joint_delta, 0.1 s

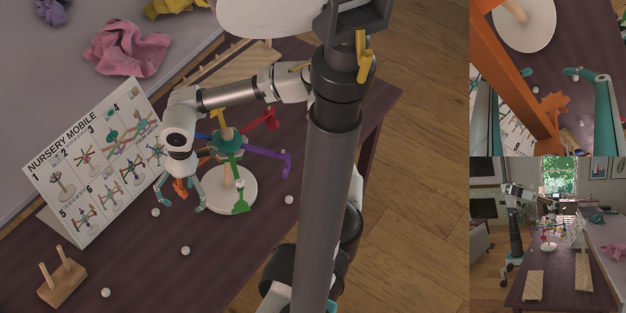R joints 92 68 -113 95 -92 67 100, 476 -371 106, 1 0 -100, -31 95 0, 75, tips 0 -44 200, 38 22 200, -38 22 199. Torso joints 395. Base. Camera -153 409 1574, 32 -52 -79, -86 -51 -1

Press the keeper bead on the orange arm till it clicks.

R480498494483499479487499t500501500i500500500m500500501 T499 B500500500
